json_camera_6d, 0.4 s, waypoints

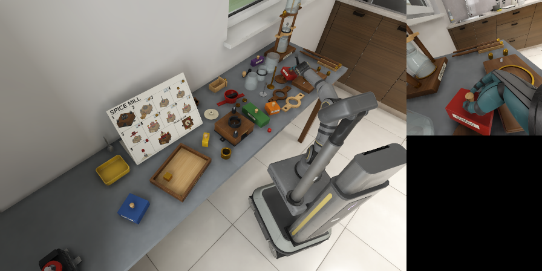R 573 -428 1525, -42 -18 89, 91 -9 41, 12, tips 13 21 104, 13 56 105, 5 36 62. Base. Camera 1856, -1 -62 -79
{"arm": {"position": [0.573, -0.428, 1.525], "rotation": [-0.009, -0.978, -0.206, 0.909, -0.094, 0.407], "gripper": 0.012, "thumb": [0.013, 0.021, 0.104], "index": [0.013, 0.056, 0.105], "middle": [0.005, 0.036, 0.062]}, "base": [0.000, 0.000, 0.000]}

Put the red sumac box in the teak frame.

{"arm": {"position": [0.573, -0.428, 1.525], "rotation": [-0.008, -0.978, -0.208, 0.909, -0.094, 0.407], "gripper": 0.005, "thumb": [0.013, 0.026, 0.104], "index": [0.013, 0.052, 0.105], "middle": [0.005, 0.036, 0.062]}, "base": [0.000, 0.000, 0.000]}
